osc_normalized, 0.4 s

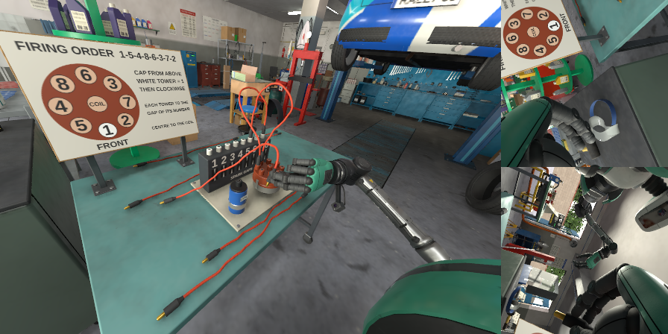R 432 -291 996, 73 66 -15, -61 74 30, 8, tips 15 34 124, 24 56 125, 5 57 125, -10 43 56, -22 42 51. L 470 368 1145, 35 68 -64, -75 61 25, 24, tips 15 -27 124, 24 -66 125, 7 -66 125, -10 -40 66, -21 -39 60. Base. Head -30 22. Camera 178 -46 1236, 70 -46 -54, -49 -87 11

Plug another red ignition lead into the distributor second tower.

[0.418, -0.385, -0.086, -0.412, -0.023, -0.472, 1.00, -0.008, 0.001, -0.005, 0.000, 0.000, 0.000, 0.000, 0.000, 0.000, 0.000, 0.000, 0.000, 0.000, 0.000, 0.000, 0.000, 0.000, 0.000, 0.000, 0.000, 0.000, 0.51, 0.000, 0.000, 0.000, 0.000, 0.000, 0.000, 0.000, 0.000, 0.000, 0.000, 0.000, 0.000, 0.000, 0.000, 0.000, 0.000, 0.000, 0.000, 0.000, 0.000]
